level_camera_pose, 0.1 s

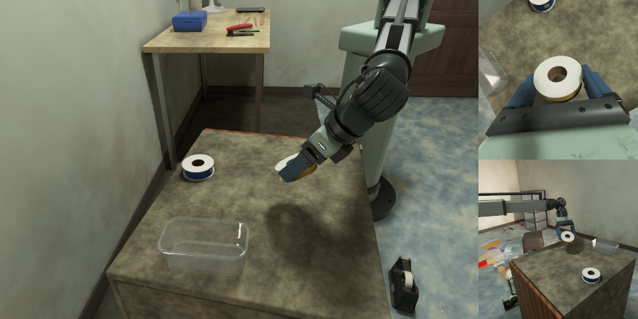R 117 368 534, -47 82 33, 58 0 81, 83. Camera 484, -1 55 83, 100 2 0
R529592384453582533558500581083

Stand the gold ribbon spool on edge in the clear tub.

R522590378465588532567500574069
